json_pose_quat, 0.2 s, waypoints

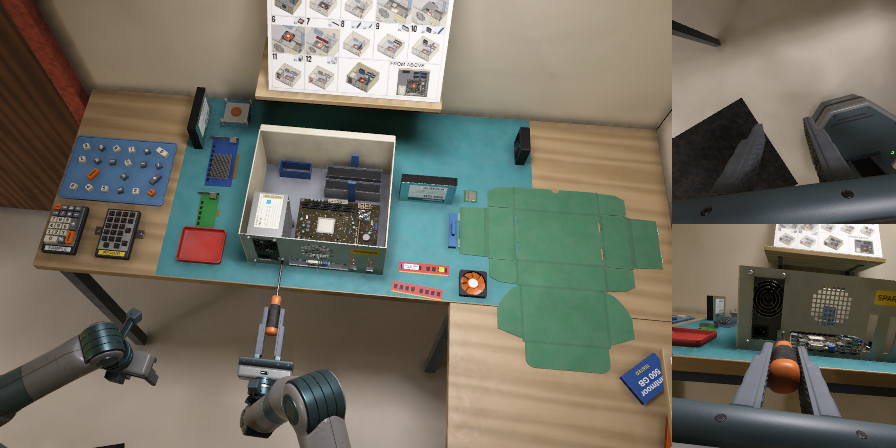R 700 48 896, 100 0 5, 1 -100 -5, 29. L 499 318 962, 0 0 -100, -12 -99 0, 50. Base. Camera 206 -177 2401, 45 6 -89, 11 -99 -1
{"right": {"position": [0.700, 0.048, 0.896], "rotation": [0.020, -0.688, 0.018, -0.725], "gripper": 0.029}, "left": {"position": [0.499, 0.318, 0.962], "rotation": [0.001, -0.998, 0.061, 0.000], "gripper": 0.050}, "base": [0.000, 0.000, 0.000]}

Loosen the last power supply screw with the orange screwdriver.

{"right": {"position": [0.701, 0.049, 0.897], "rotation": [-0.136, -0.674, -0.148, -0.711], "gripper": 0.020}, "left": {"position": [0.500, 0.318, 0.962]}}
